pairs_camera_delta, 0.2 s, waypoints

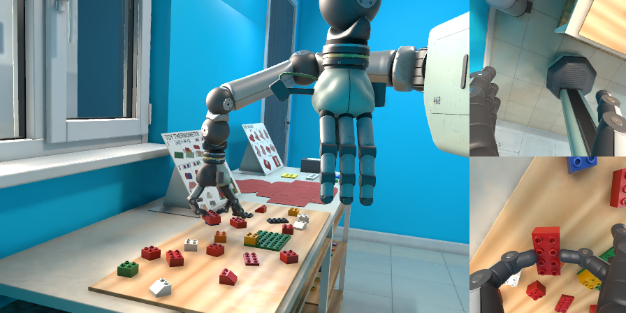R -66 161 1170, -6 99 13, 91 0 41, 25, tips 0 -22 130, 23 86 141, 0 21 130, -23 90 140. L 136 32 573, -5 99 12, 6 -12 99, 126, tips 0 76 145, 23 -74 147, 0 -74 147, -23 -74 147. Base. Camera 373, 5 -99 -12

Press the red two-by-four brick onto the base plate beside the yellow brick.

R: position x=+51 y=-7 z=-9 rotation rx=-1.2 ry=+13.2 rz=+1.4 grip=-15 thumb thumb_x=+0 thumb_y=+19 thumb_z=-13 index index_x=+0 index_y=-5 index_z=+2 middle middle_x=+0 middle_y=-29 middle_z=-19 ring ring_x=+0 ring_y=-1 ring_z=+0 | L: position x=+0 y=+0 z=+1 rotation rx=-0.1 ry=+0.0 rz=+0.1 | base forward=+0 left=+0 turn_left=+0.0
